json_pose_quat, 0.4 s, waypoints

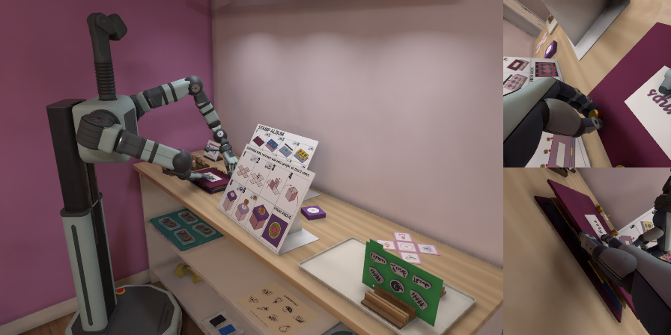R 344 201 2, 14 14 -98, 66 73 19, 41, tips 58 74 73, 29 123 77, 4 132 81, -20 125 78. L 507 262 49, 0 0 -100, -62 78 0, 10, tips 11 -30 106, 17 -53 106, 4 -51 106, -8 -34 56. Base. Camera 556 -1409 690, 3 94 -34, 100 -3 0
{"right": {"position": [0.344, 0.201, 0.002], "rotation": [0.039, 0.360, 0.928, 0.090], "gripper": 0.041, "thumb": [0.058, 0.074, 0.073], "index": [0.029, 0.123, 0.077], "middle": [0.004, 0.132, 0.081], "ring": [-0.020, 0.125, 0.078]}, "left": {"position": [0.507, 0.262, 0.049], "rotation": [0.001, -0.330, 0.944, -0.001], "gripper": 0.010, "thumb": [0.011, -0.030, 0.106], "index": [0.017, -0.053, 0.106], "middle": [0.004, -0.051, 0.106], "ring": [-0.008, -0.034, 0.056]}, "base": [0.000, 0.000, 0.000]}

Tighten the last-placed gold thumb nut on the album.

{"right": {"position": [0.344, 0.199, -0.003], "rotation": [0.035, 0.360, 0.929, 0.079], "gripper": 0.027, "thumb": [0.057, 0.075, 0.072], "index": [0.029, 0.122, 0.079], "middle": [0.005, 0.124, 0.091], "ring": [-0.019, 0.125, 0.078]}, "left": {"position": [0.508, 0.263, 0.048], "rotation": [0.000, 0.074, 0.997, -0.001], "gripper": 0.000, "thumb": [0.011, -0.046, 0.100], "index": [0.017, -0.046, 0.105], "middle": [0.004, -0.043, 0.103]}}
